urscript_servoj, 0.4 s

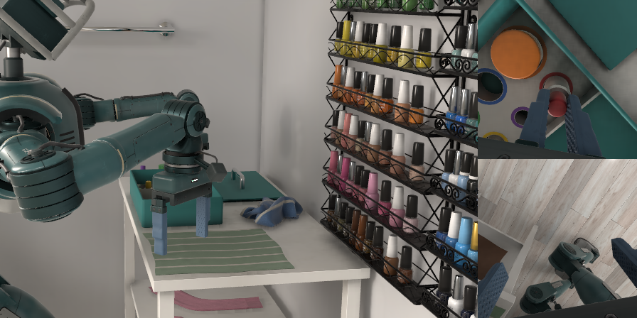R joints 93 84 -79 129 -80 101 -89, 319 -337 868, 0 0 -100, -70 -71 0, 110. L joints 60 69 -52 77 76 -93 37, 476 523 784, 6 4 -100, 56 -83 1, 18. Torso joints 235. Base. Camera 129 -1584 1273, 22 95 -20, 98 -22 2
servoj([1.6249, 1.4673, -1.3759, 2.2523, -1.4034, 1.7601, -1.5618]) # right
rq_move(0) # right
servoj([1.0504, 1.2127, -0.9113, 1.3425, 1.3216, -1.6288, 0.6460]) # left
rq_move(213) # left
set_torso([0.235])
set_base([0.000, 0.000, 0.0000])

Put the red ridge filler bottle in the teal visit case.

servoj([1.0050, 1.2083, -0.9194, 1.3358, 1.3183, -1.5744, 0.6465]) # left
rq_move(240) # left
